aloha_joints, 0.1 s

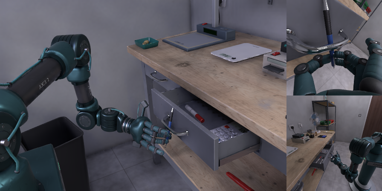R joints -53 79 105 81 13 160, 529 138 711, 62 -77 -14, -66 -62 42, 4, tips 0 -15 130, 35 78 145, 12 6 130, -12 7 131, -35 77 145. Camera 176 -582 1280, 32 84 -44, 91 -40 -11
[-0.920, 1.375, 1.832, 1.411, 0.225, 2.799, 0.03, 0.000, -0.015, 0.130, 0.035, 0.078, 0.145, 0.012, 0.006, 0.130, -0.012, 0.007, 0.131, -0.035, 0.077, 0.145]

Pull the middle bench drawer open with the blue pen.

[-0.968, 1.372, 1.881, 1.403, 0.292, 2.856, 0.00, 0.000, 0.003, 0.116, 0.035, 0.078, 0.145, 0.012, -0.004, 0.124, -0.012, -0.005, 0.122, -0.035, 0.077, 0.145]
